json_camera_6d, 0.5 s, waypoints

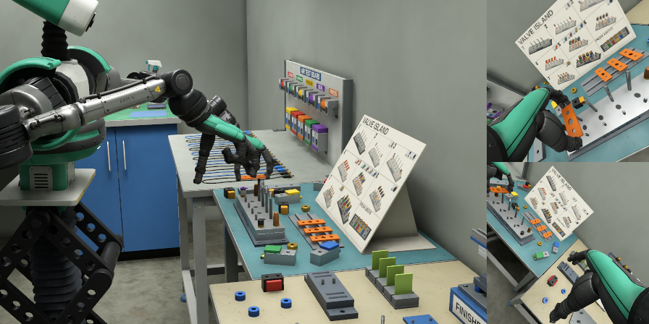R -37 25 1233, 3 97 24, 91 -13 40, 96, tips 15 -12 123, 23 106 124, 6 106 125, -10 40 66, -21 39 60. L 28 38 1724, 4 97 23, -99 8 -15, 67, tips 15 -5 125, 23 -87 126, 7 -86 125, -10 -42 56, -22 -42 51. Base. Camera 582, -2 -97 -25
{"right": {"position": [-0.037, 0.025, 1.233], "rotation": [-0.419, -0.207, 0.884, 0.907, -0.130, 0.400], "gripper": 0.096, "thumb": [0.015, -0.012, 0.123], "index": [0.023, 0.106, 0.124], "middle": [0.006, 0.106, 0.125], "ring": [-0.010, 0.040, 0.066], "little": [-0.021, 0.039, 0.060]}, "left": {"position": [0.028, 0.038, 1.724], "rotation": [0.161, 0.219, -0.962, -0.986, 0.078, -0.147], "gripper": 0.067, "thumb": [0.015, -0.005, 0.125], "index": [0.023, -0.087, 0.126], "middle": [0.007, -0.086, 0.125], "ring": [-0.010, -0.042, 0.056], "little": [-0.022, -0.042, 0.051]}, "base": [0.000, 0.000, 0.000]}

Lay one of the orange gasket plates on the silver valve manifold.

{"right": {"position": [-0.038, 0.025, 1.234], "rotation": [-0.419, -0.207, 0.884, 0.907, -0.130, 0.400], "gripper": 0.096, "thumb": [0.015, -0.012, 0.123], "index": [0.023, 0.106, 0.124], "middle": [0.005, 0.106, 0.125], "ring": [-0.010, 0.040, 0.066], "little": [-0.021, 0.039, 0.060]}, "left": {"position": [0.027, 0.055, 1.729], "rotation": [0.154, 0.144, -0.978, -0.980, 0.151, -0.132], "gripper": 0.052, "thumb": [0.015, -0.025, 0.124], "index": [0.023, -0.076, 0.125], "middle": [0.007, -0.077, 0.124], "ring": [-0.010, -0.043, 0.056], "little": [-0.021, -0.042, 0.051]}, "base": [0.000, 0.000, 0.000]}
